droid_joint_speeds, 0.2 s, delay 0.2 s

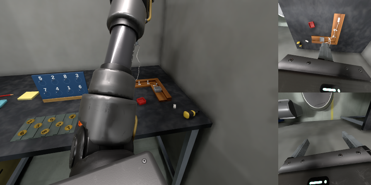R joints 152 -7 -103 79 -84 64 173, 388 35 286, 0 0 -100, 0 100 0, 110. L joints -25 147 -51 46 -75 99 27, 310 728 292, 12 -6 -99, 33 94 -2, 0. Torso joints 551. Camera 84 85 420, 30 80 -53, 94 -35 0

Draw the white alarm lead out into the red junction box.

[0.00, 0.01, 0.01, 0.01, 0.00, -0.01, 0.01, 0.00, 0.01, 0.00, 0.00, 0.01, -0.01, -0.01, -0.01, 1.00, 0.000]
